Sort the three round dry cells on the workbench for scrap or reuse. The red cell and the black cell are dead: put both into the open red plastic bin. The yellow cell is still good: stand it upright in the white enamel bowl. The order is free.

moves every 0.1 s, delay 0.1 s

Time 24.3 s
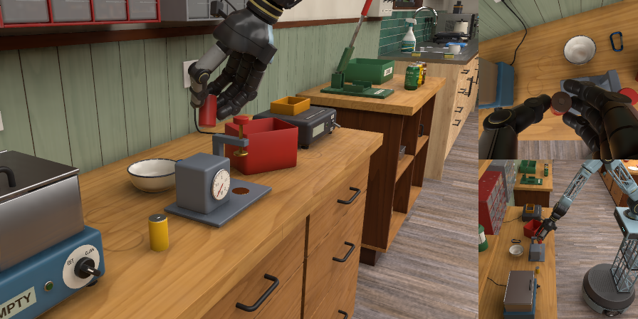C519 R487540452449585514563526573027t500477675i530516676m500527679r470519676e599394436

R505492522497501500500
R506492523497501499500
R507492527497502499500
R509491533496502499500
R510492535495502499500
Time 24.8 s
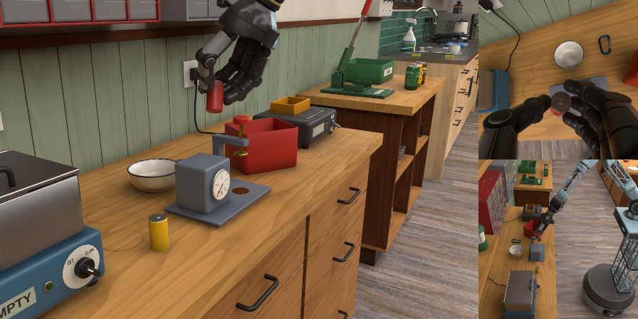C519 R490536464450586511565529570027t500477675i530516676m500527679r470519676e610398455

R512494541495503499500
R513496546494503499500
R515500550494503499500
R518505554493503498500e531532542
R519509554493503498500
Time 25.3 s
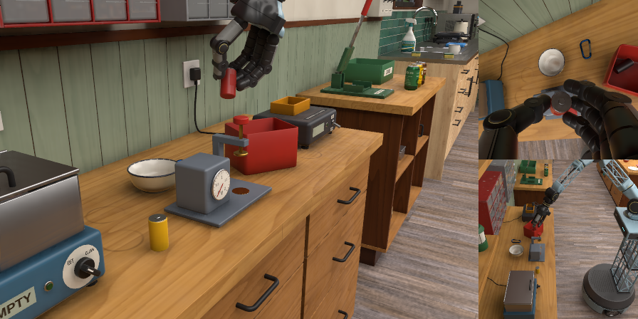C519 R497533486453588505569533564027t500477675i530516676m500527679r470519676e627409478

R519512553493503498500
R519516553493503498500
R519520552492503497500
R517526548491504497500e513544526
R515532542490506497500t500509498m500482494r500498500e507544521
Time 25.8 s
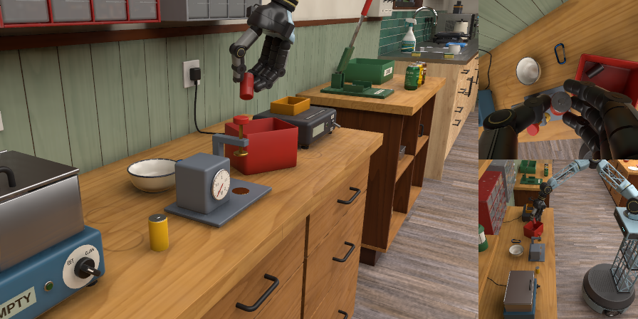C519 R507540514457590496574538555027t500477675i530516676m500527679r470519676e640429497

R511534529490506497500e502540516
R505531514492505498500e497533511
R501521504495503499500t500511497i500499500r500498500e496519505
Re497506501
hold
